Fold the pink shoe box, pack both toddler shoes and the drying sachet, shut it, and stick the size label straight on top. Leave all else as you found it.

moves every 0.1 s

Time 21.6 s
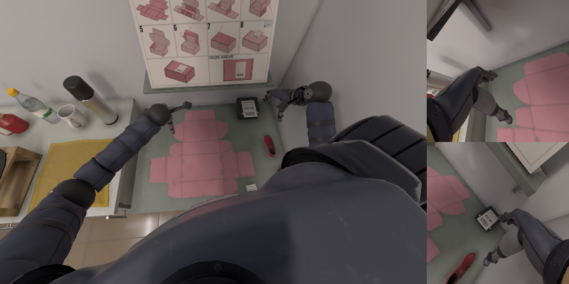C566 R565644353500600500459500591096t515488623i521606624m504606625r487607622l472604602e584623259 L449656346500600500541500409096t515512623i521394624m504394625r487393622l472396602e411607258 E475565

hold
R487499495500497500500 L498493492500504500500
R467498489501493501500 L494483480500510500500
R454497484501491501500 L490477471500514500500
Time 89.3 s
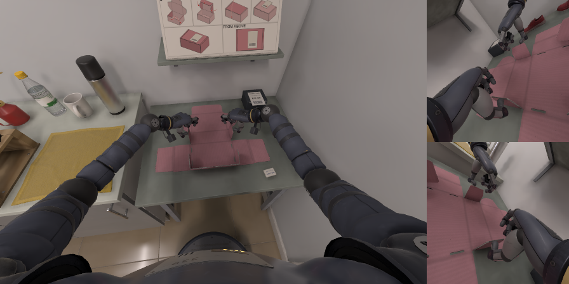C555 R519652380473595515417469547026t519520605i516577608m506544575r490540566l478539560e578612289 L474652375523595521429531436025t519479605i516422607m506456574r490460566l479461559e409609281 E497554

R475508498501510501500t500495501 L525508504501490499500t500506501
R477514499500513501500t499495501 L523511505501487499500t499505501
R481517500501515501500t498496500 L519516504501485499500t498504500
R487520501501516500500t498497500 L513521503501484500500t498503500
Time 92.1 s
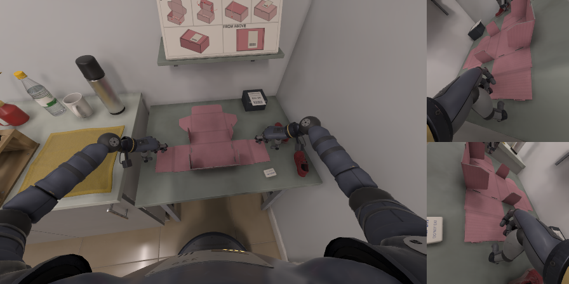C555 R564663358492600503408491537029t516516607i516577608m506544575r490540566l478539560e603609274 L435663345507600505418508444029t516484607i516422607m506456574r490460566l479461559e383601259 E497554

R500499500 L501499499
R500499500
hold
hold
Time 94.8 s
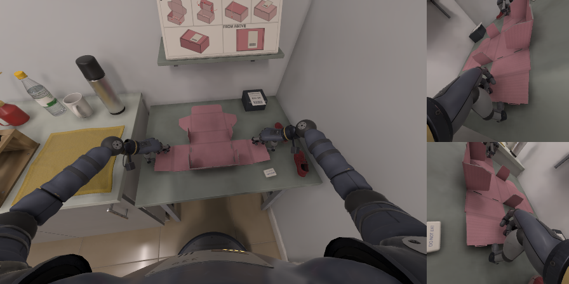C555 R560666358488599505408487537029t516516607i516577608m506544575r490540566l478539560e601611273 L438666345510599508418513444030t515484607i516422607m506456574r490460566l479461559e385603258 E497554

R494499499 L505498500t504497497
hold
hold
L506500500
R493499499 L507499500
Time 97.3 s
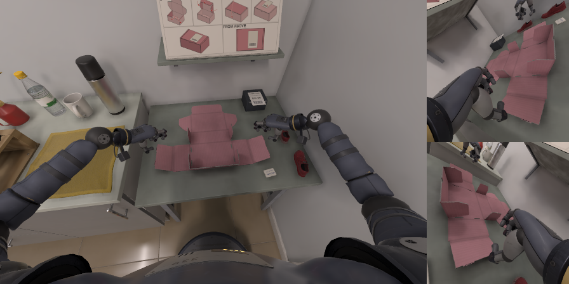C555 R556642359476596511417474549029t516516607i516577608m506544575r490540566l478539560e608608268 L442642346521597515430526434029t516484607i516422607m506456574r490460566l479461559e378596254 E497554

Lt503509512i500488514m499495522r500502512l501502505
Lt500518516i502479516m498472543r498488541l501500525
Lt496522512i504478509m497449543r496453553l497476545
Lt498518504i505487502m498450525r496436539l491442538
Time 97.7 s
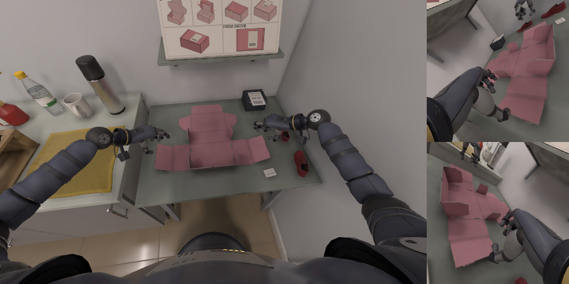C555 R556642359476596511417474549029t516516607i516577608m506544575r490540566l478539560e608608268 L442642346521597515430526434073t516502624i518399625m503430619r488447609l479459589e378597254 E497554

Lt500509499m501469507r499448513l492439515
Lt500504499m501483500r501477499l496464498
Lr501491498l501488495
Li500497499l501494497
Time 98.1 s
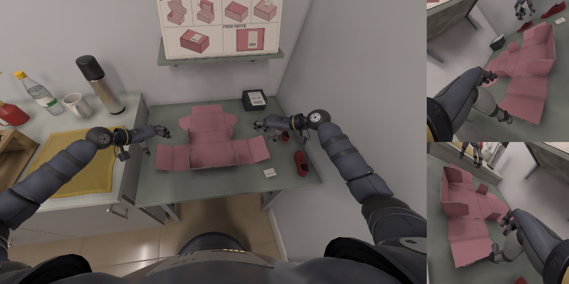C555 R556642359476596511417474549029t516516607i516577608m506544575r490540566l478539560e608608268 L442642346521597516430526434096t515512623i521397625m504395626r487395622l472400605e378597254 E497554

hold
Ri500501501
Rt501497505i500505507m500500506
Rt502490514i502514515m499505525
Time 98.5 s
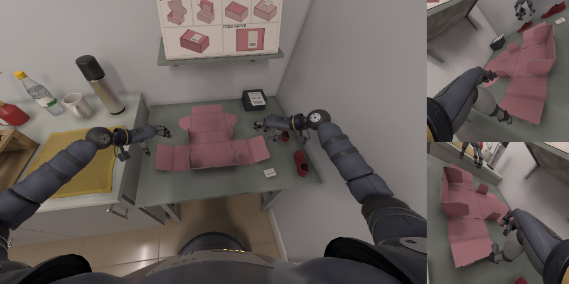C555 R556642359476596511417474549031t516515608i516580611m506544576r490540566l478539560e608608268 L442642346521597516430526434096t515512623i521394624m504393625r487393622l472396603e378597254 E497554

Rt499480516i504522514m499530544
Rt497477510i506518508m497552540
Rt501484502i506508502m501552522
Rt500493500i504503500m503531505
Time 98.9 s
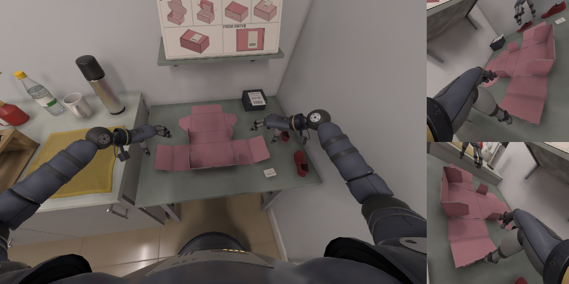C555 R556642359476596511417474549090t516491624i522603625m504591625r490540566l478539560e608608268 L442642346521597516430526434096t515512623i521394624m504393625r487393622l472396603e378597254 E497554

Rt500497499i502503499m502515500
hold
hold
hold
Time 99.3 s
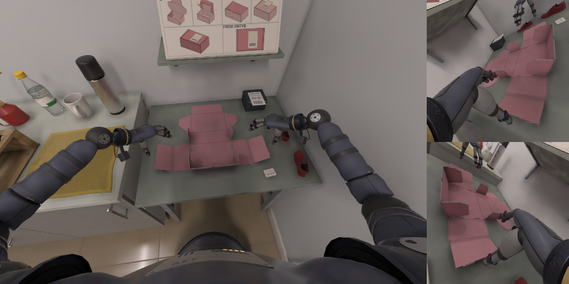C555 R556642359476596511417474549096t516488623i524606624m506606625r490540566l478539560e608608268 L442642346521597516430526434096t515512623i521394624m504393625r487393622l472396603e378597254 E497554

R478495495498500497500t499506501i500496501m500497500 L512496509500506503500t500498501i500502501m500503500r500503500l500502501
R456491490497501494500t499509501i500490501m500495500 L523492518501512507500t500490501i500511501m500511500r500511500l500509504
R448490489497501493500t500508501m500495500 L527490523501514508500t500488501i500511501m500512500r500511500l500510505
R449489489497500494500m500495500 L527491522501513508500t500487501i500512500m500511500r500511500l500512504
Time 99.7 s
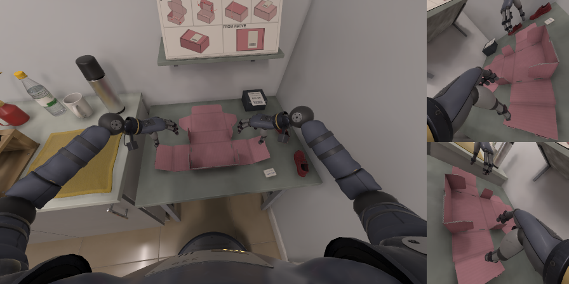C555 R538638354484598507416483551086t515497624i524596625m506601625r490540566l478539560e605609271 L451639354514598513417519447083t515503624i521405625m504405625r487404622l473408608e384598265 E497554

R449489488497500494500m500495500 L528490521501513509500i500511500m500512500r500511500l500513502
R449489487497501494500m500496500 L528489520501514509500i500512500m500512500r500511500l500512501
R449489487497501494500 L527489521501514508500t500497498i500512500m500512500r500511500l500503500
R451491489497501494500 L526491521501513508500t500492499i500510500m500511500r500511500l500503499
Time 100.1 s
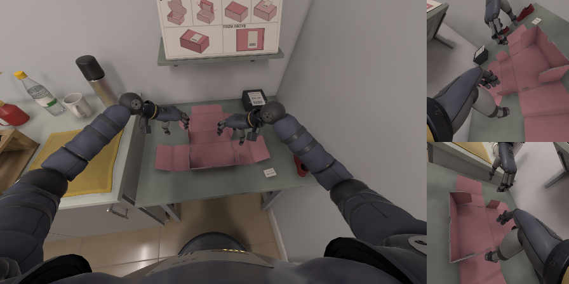C555 R516634349494600503415493553083t515498624i524596625m506596625r490540566l478539560e594611281 L463635363504599513406508466059t515494625i521421625m504420626r487418622l473419610e396596282 E497554

R457500491498500494500 L525495520501512508500t500490500i500505500m500505500r500505500
R466510492498500495500 L522502517501511507500t500489500i500503500m500503500r500504500
R479525494 L514517510500507504500i500506499m500503499
R489538497 L506529503t500499500i500501500m500501500
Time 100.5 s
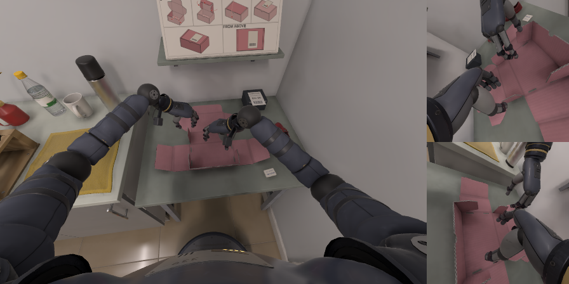C555 R503641346500600500415500553083t515498624i524596625m506596625r490540566l478539560e583613285 L470639369497599513402500479041t515483624i521427625m504425625r487424622l473422609e408594293 E497554

R495547498500500500500 L501523500t501495500i500502500m500502500
R499550499 L500508500501500500500t500499500i500498500m500499500
R500544499
R501535500
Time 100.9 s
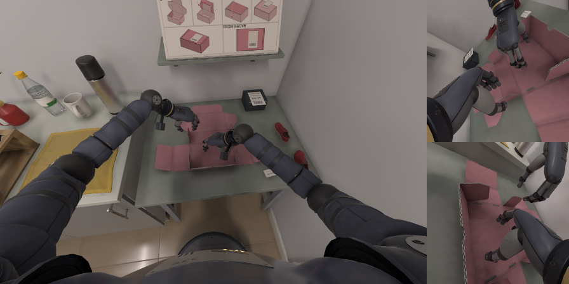C555 R502661346500600500415500553083t515498624i524596625m506596625r490540566l478539560e580618280 L470643369497599513402500479041t515481624i521426625m504425625r487424622l473422609e409596292 E497554

R501527500
R500520499
R501514498
hold
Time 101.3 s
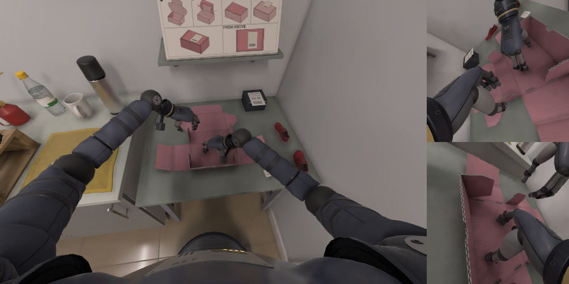C554 R502666347499600501415499553084t515496624i524596625m505594624r490540566l478539560e579619280 L470643370497599514402500479042t515482624i521425625m504424625r487424622l473422609e410596293 E497554

Rt500502501m501502501
Rt500503501
Rm501503502
Rt500504501m501504502
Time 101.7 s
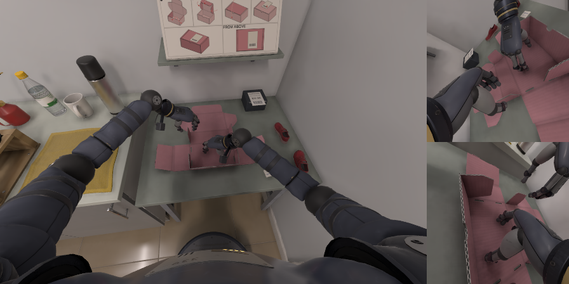C554 R502665347499600501415499553084t515496624i524596625m506594624r490540566l478539560e579619279 L470643370497599514402500479042t515482624i521425625m504424625r487424622l473422609e409596293 E497554

L500501503
Rt500504501m501504502 L500501504
Rt500504501m501505502
hold
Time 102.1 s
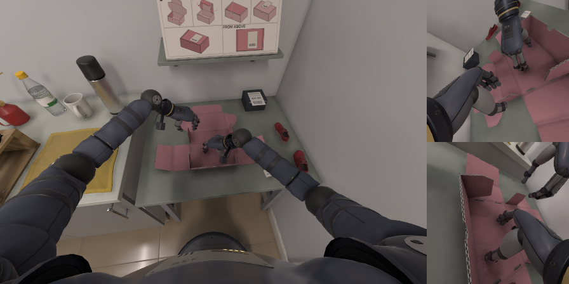C554 R502665347499600502415498553083t515496625i524596625m506594625r490540566l478539560e579619279 L470643370497599514402500479042t515482624i521425625m504424625r487424622l473422609e410596293 E497554

Rt500505500
Rm501506500
L500508502t500495500i500504500m500505500r500506500l500506500
Rt500505501m501506501 L500521502
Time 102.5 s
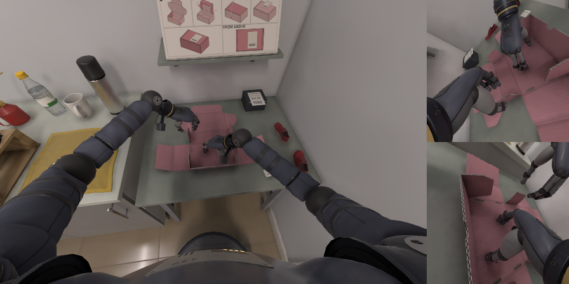C554 R502665347499600502415498553083t515497624i524596625m506595625r490540566l478539560e579619279 L470645370497599514402500479037t515479625i521428625m504427625r487427622l473426609e410596293 E497554

Rt500505501 L500530502t500495500i500504500m500505500r500505500l500505500
L499532502t500499499i501500500m499500500
Rm501506501 L500527502t500494499i500502500m500501500
Rt500506501 L500514502t500499500i500499500
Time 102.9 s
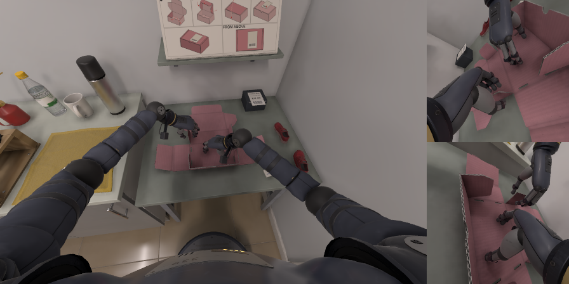C554 R502665347499600502416498553083t515497624i524596625m506595625r490540566l478539560e579619279 L470657370497599513402500479029t515474624i521430625m504430625r487430622l473429609e413601292 E497554

Rm501507501 L500504502t500495500i500502500m500502500
Lt500501500
Lt500498500r500505500l500505500
Li500501500m500502500r500503500l500503500
Lt500497500i500504500m500505500r500506500l500505500
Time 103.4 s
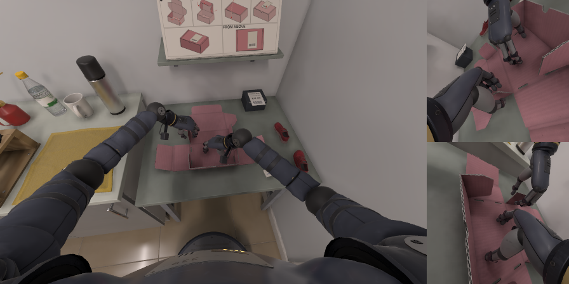C554 R502665347499600502416498553083t515497624i524596625m506595625r490540566l478539560e579619279 L470657370497599514402500479026t515473624i521432625m504432625r487434622l472432609e414601292 E497554

Rt500506501 Lt500497500r500506500l500504500
Lt500497500i500504500m500505500r500506500l500504500
Rm501507500 Lt500497500i500504500m500505500r500506500l500504500
Lt500497500i500504500m500505500r500506500l500504500
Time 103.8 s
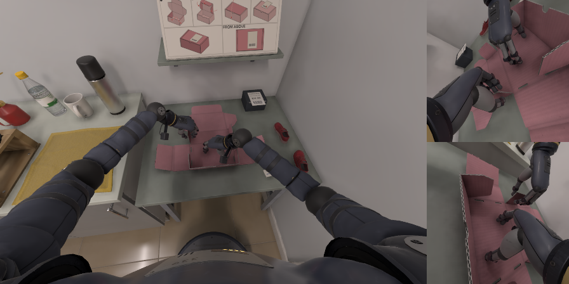C554 R502665347499600502416498553083t515497624i524596625m506595625r490540566l478539560e579619279 L470657370497599514402500479017t515469624i521437625m504438625r487441622l472437609e414601292 E497554

Rm501508500 Lt500497500i500504500m500505500r500506500l500504500
Lt500497500i500504500m500505500r500506499l500504500
Lt500497500i500504500m500505500l500504500
R501514499m501507501 Lt500497500i500504500m500505500l500504500
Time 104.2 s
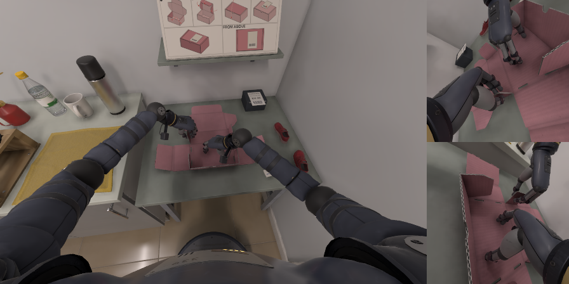C554 R502665347500600501416499553083t515498624i524596625m506596625r490540566l478539560e579619279 L470657370497599514402500479008t515466624i521442625m504444625r487447622l472442609e413601292 E497554

Lt500501500i500504500m500505500r500501500l500504500
Rt499506501m501508501 Li500505500l501504500
Rm501508501 Li500505500
Lt500497500i500500499l500504500
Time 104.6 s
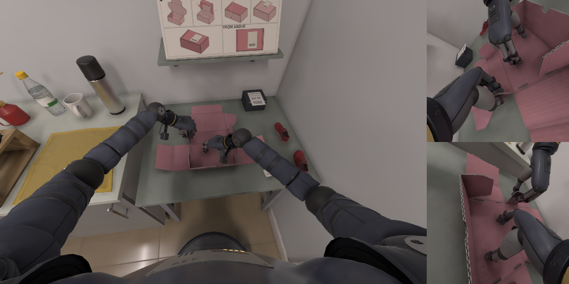C554 R502665347499600501416499553083t515497624i524596625m507596625r490540566l478539560e579619279 L470657370497599514402500479004t515467624i521447625m504449626r487448622l473447609e413601292 E497554

Lt500491498i500501499m500502499r500501499
Lt501486496i499503498m500503498r500502499
Lt501486495i499505498m501504497r501502499
Rt499507501 Lt501486496m501505498l501501500
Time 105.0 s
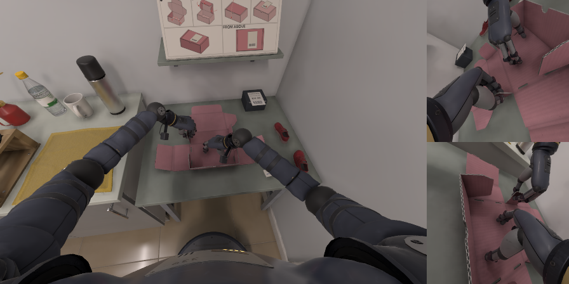C554 R502665347499600501416499554083t515497624i524596625m507595625r490540566l478539560e579619279 L470657370497599514402500479000t515464624i520450624m504449625r487448621l472449609e414601292 E497554

Li500503499
L500499500
Rm500509501 L501495495
L502491490500500500500m500506497l500502499e487498495
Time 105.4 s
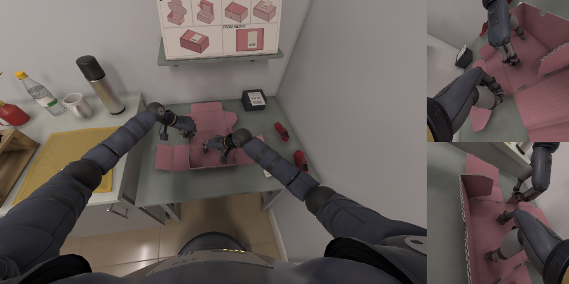C554 R502665347499600501416499553083t515497624i524596625m507595625r490540566l478539560e579619279 L470655368497599514402500480000t514464624i520450624m504449626r488448622l472449610e412601291 E497554

L503490487500501500500t502487495e486497495
Rt498507501 L504491487t503486495m500505497l501502499
L505494486t504486495
L505498485499500499500
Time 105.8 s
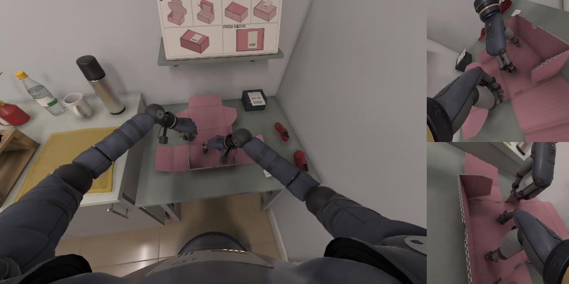C554 R502665347499600501415498553083t515497624i524596625m507596625r490540566l478539560e579619279 L472652362497599514402500481000t513464624i520450624m504450625r488448621l471448609e407601288 E497554

Rt499508501m499510501 L505503485l503502499
L505509486t505486495
Rm498510501 L504513487499501500500
L503517488l500502499
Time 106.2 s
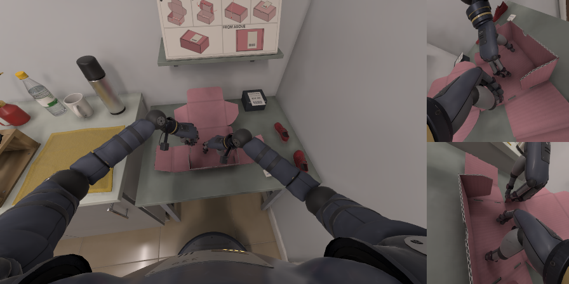C554 R502665347499600502415498553083t515498625i524596625m507597626r490540566l478539560e579619280 L474655356498599515402500482000t513462624i520451623m504449625r488448621l473448609e405603285 E497554

Rm498509500 L502519490t506488496
L500521493
Rt500507500m499507500 L499522495t505490497m501506497
Rm499506500 L500517498t500492497i500503499m500502499l500498501
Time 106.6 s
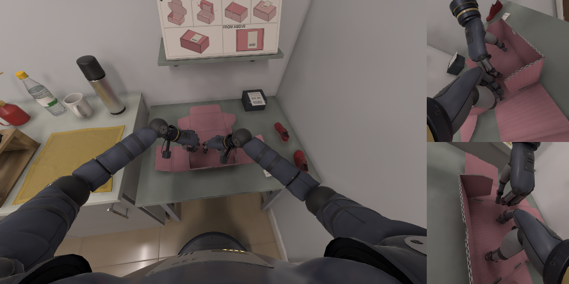C554 R502665347499600501415498553084t514497624i524596625m506598625r490540566l478539560e579619280 L475662352497599514402500482000t516458622i521449624m504453623r488450621l473450608e405605282 E497554

L500514500m500501500
R502514500m499505501 L500511502
L500506503500501500500
Rt500507501
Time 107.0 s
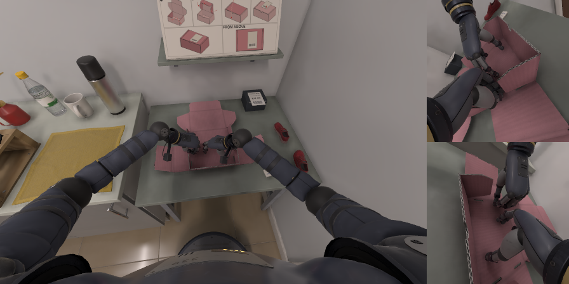C554 R502665347499600502415498553084t514498624i524596625m506599625r490540566l478539560e579619280 L475665352498599514401500483000t515458622i521449624m504452624r488450621l473448609e406607282 E497554

Rm499503500
R500502503500500500500 L500502503
Rm499503501
Rt501506501m500500501 L499502502
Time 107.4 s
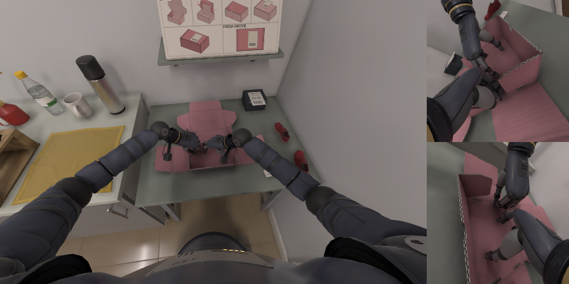C555 R502665347499600502415499553084t515500624i524596625m505601626r490540566l478539560e579619279 L476665351498599514401500483000t515458622i521449624m504452624r488450621l473448609e406607281 E497554

R500502500t500505501m501496500 Lt501493497i500503499
Rm501495499
R500504500499500500500t500503501m501495499 L499503501t500498499i500501500m500499500r500499500
R501512501m500498500 L499509501t500503501i500498501m500499501r499498501
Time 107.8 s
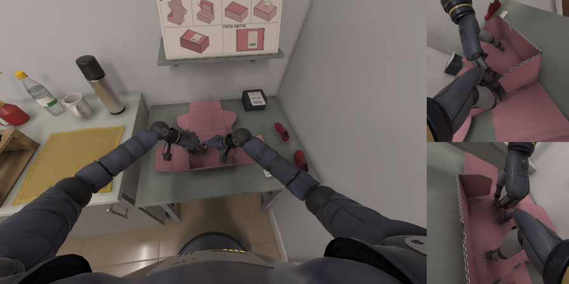C555 R502665347500600501415499553081t515499625i524596625m507596625r490540566l478539560e579619279 L476665352498599514401500483000t515459622i521450624m504452624r488449621l473448609e406607281 E497554

R502518501499500500500 L498514502
R504519499t500504500 L497514502
R504519499498500500500t500504501 Lt501497499i500498501r500501500
R504519500m500500501 Lt501492497i500501500m500502499
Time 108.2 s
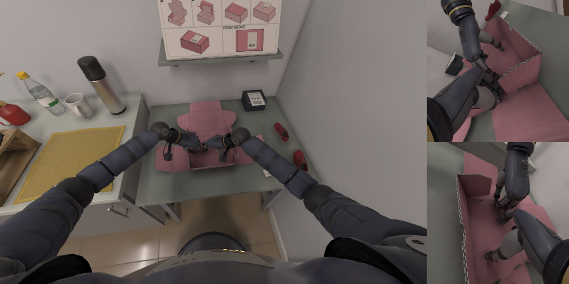C554 R501666349500600501415499553082t515498625i524596625m506596624r490540566l478539560e578619281 L476665353499599515401501483000t514461623i521451624m504451625r487449622l473448609e407607283 E497554

Rt500503500 Lt502489496i500502499m500502498r501502499
Rt500503500m500501501 L496509503
L495491506t502495499i500497501m500497500r500497500l499496500
Rm500501502 L495471512499499501500t501502501i500493501m500492501r499493501l499493500
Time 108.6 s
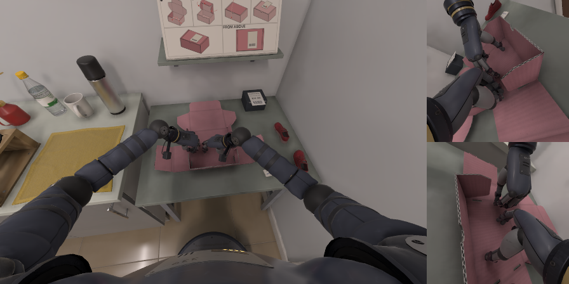C554 R501665348499600500415499553083t516497624i524596625m507594624r490540566l478539560e578619281 L475661354498599514402500483000t515458622i521448625m504450624r488448621l472446609e406606282 E497554

L494458522t501516502i501481502m500484501r500484501l499483500
Rm499503502 L491460528t500523502i501478501m500476501r500482500l500479500
L490464533499499500500i500483500m500482500
Rm499503502 L489469535m500490500r500490500l501491499
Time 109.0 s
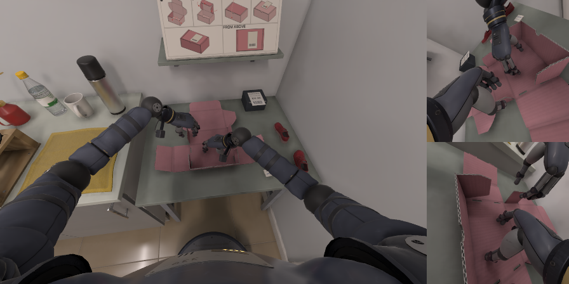C554 R501665348499600501415499553082t515497624i524596625m507595625r490540566l478539560e578619281 L471644365498599514402500481039t515480624i522426625m504426625r488429621l472424609e407599290 E497554

Rm499504502 L490482531r500494500
Rt499505501 L493494524500499501500l500499500
L496500514
Rm499505502 L499502506500500500500
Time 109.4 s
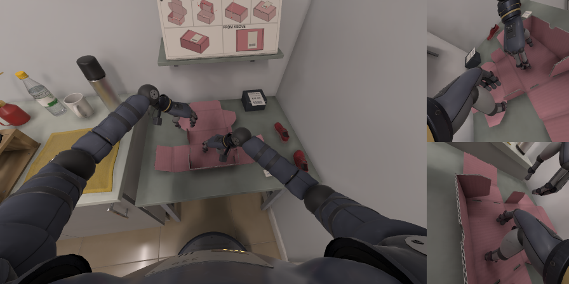C554 R501665348499600501415498553082t515498624i524596625m507595625r490540566l478539560e578619281 L468640373497599514402500480042t515482624i521425625m504425625r488424621l472422609e410594295 E497554

Rm498505502 L500503503
hold
Rt499504501
Rm499506501 Lt500504501i500495502m500498501r500502500
Rt499504501 Lt500513501i501485502m501489501r500515493l501508499
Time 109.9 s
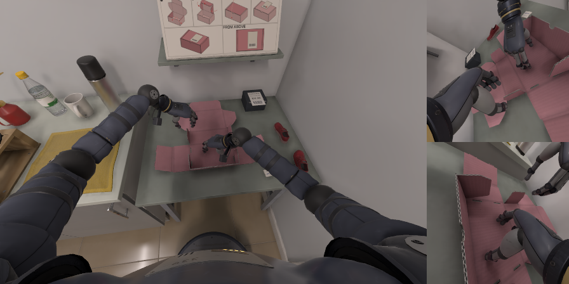C554 R501665348499600501415498553082t515498625i524596625m506595626r490540566l478539560e578619281 L468640373497599514402500481047t514484625i522421627m504423626r488426621l472423609e410594295 E497554

Lt500523500i502476500m501479501r501530476l505528489
Lt501525498i502477498m502474500r502530457l506536471
Rm499507501 Li501485497m502480499r503517457l505527458
Rt498504500 Lr501505472l501509467
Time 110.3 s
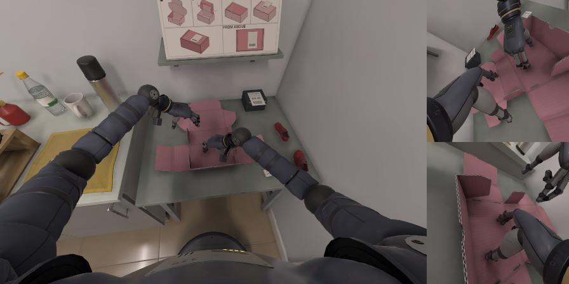C554 R501665348499600501415498553082t515498625i524596625m506595626r490540566l478539560e578619281 L468640373497599514402500481096t515511624i524395625m506395626r490460573l479462572e410594295 E497554

Ll500500481
Lr500500496
Rm499508500 L500504503t500491501i500505501m500505499l501500497
L500509503t500484501i500512501m500512499
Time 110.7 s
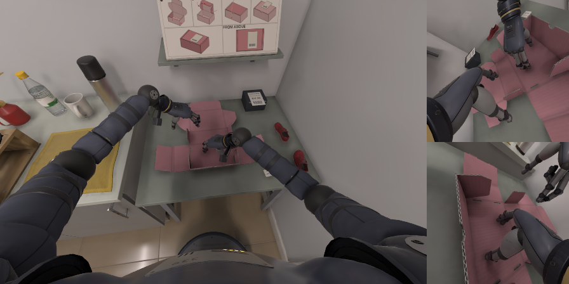C554 R502665348499600501415499553082t515498624i524596625m506595625r490540566l478539560e578619281 L468641373497599514402500481094t515506624i523398625m506397625r490460566l479461560e410594295 E497554

Rt499503500 L500514504t499486501i500514501m500511500
L500516504t499496500i500511500m500512500
L500515503t500497500i500504500m500505500
Rm498508501 L500515503i500503500m500505500
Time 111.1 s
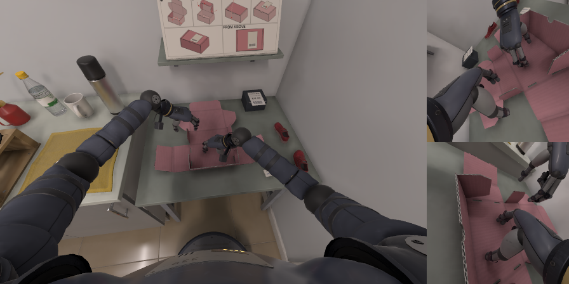C554 R502665348499600501415499553082t515498624i524596625m506596625r490540566l478539560e578619281 L468646373497599514402500481071t515496625i523410626m506410625r490460566l479461560e412596295 E497554

L500516503t500495500i500501500m500501500l500500499
L500516503t500489500i500505500m500504500r500500497l500500497
L500516504t500497500i500502500m500502500r500500499l500500499
L500515504t500503500i500499500m500501500r500500501l500500501
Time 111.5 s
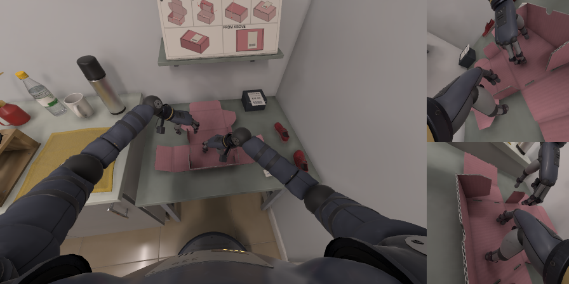C554 R502665348499600501415499553082t515498624i524596625m506596625r490540566l478539560e578619281 L468652373497599514402500481061t515489625i523414626m506413625r490460565l479461558e414598294 E497554

Rt499502501 L500514503m500499500
L500509503
Rm499508502
hold
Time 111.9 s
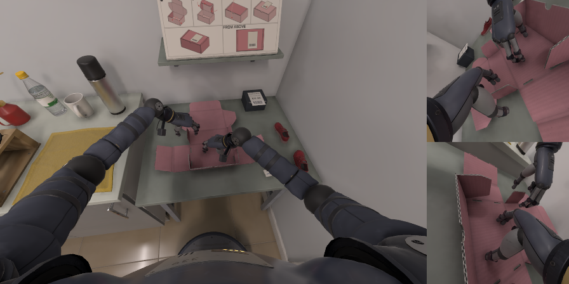C554 R501665348499600501415499553082t515498625i524596625m506595625r490540566l478539560e578619281 L468655373497599514402500481067t515494625i523412626m506412625r490460566l479461560e415599294 E497554

Lt500496500i500504500m500505500
Rm499509501 Lt500489500i500511500m500512500
L500503503t500489500i500511500m500512500
Lt500490500i500512500m500512500
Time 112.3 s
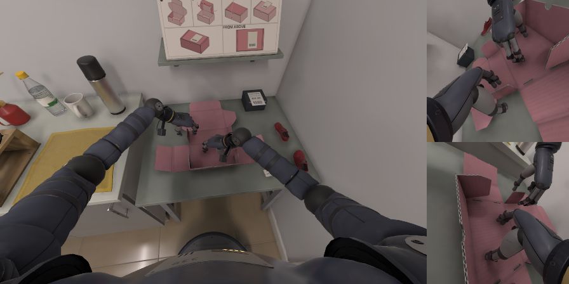C554 R501665348499600501415498553082t515498625i524596625m506595626r490540566l478539560e578619281 L468655373497599514402500481046t515484625i523422626m506424625r490460566l479461560e415599294 E497554

Lt500491500i500505500m500505500
Lt500498500i500506500m500505500
Rm499509500 Lt500497500
Rm499510500 Lt500497499
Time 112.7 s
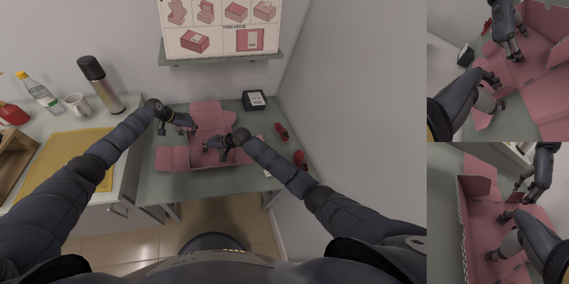C554 R502665348499600501415498553082t515498625i524596625m506596625r490540566l478539560e578619281 L468655373497599514402500481034t515478625i523430626m506430625r490460566l479461560e415599294 E497554

Lt501490498i500505499m500505499r500500498l500500498
Rt499501500 Lt500499500i501500500m500499500r500500499l501500500
Rm500509501 Lt500498500i500505500m500504500r500500501
Lt499499501m500504501r500500501l500500501
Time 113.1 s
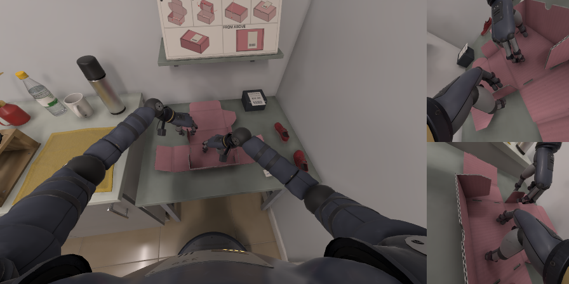C554 R502665348499600501415499553083t515498624i524596625m506597625r490540566l478539560e578619281 L468655373497599514402500481026t515474624i524434625m506433625r490460566l479461560e415599294 E497554

Rt498501500 Lt500497500i500505500
Lt500496500i500505500m500505500
Lt500496500i500505500m500506500
Lt500496500i500505500m500506500
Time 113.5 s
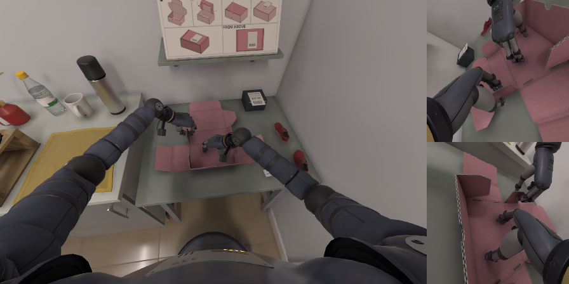C554 R502665348499600501415498553083t515498624i524596625m506596625r490540566l478539560e578619281 L468655373497599514402500481014t515469624i524440626m506440626r490460566l478461560e415599294 E497554

Lt500496500i500505500m500506500
Rt498501500 Lt500496500i500506500m500506500
Rm499508501 Lt500496500i500506500m500506500
Lt500496500i500506499m500505499
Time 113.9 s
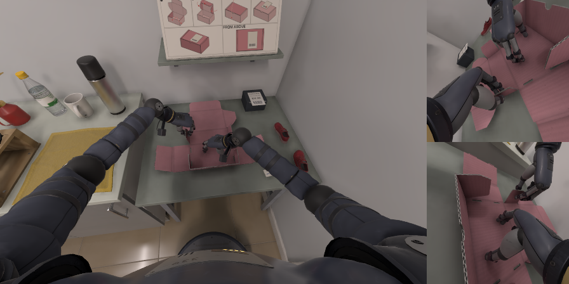C554 R501665348499600501415498553083t515498624i524596625m506596625r490540566l478539560e578619281 L468655373497599514402500481003t515465624i524447626m506447626r490460566l478461560e415599294 E497554

Rm499508500 Lt500496500
Lt500496498i499502499m500503498
Lt501488496i498505498m499506497r500500497l500500498
Rt497501500 Lt502482493i498508497m499510495l501500497
Lt502482493m499510495r500500497
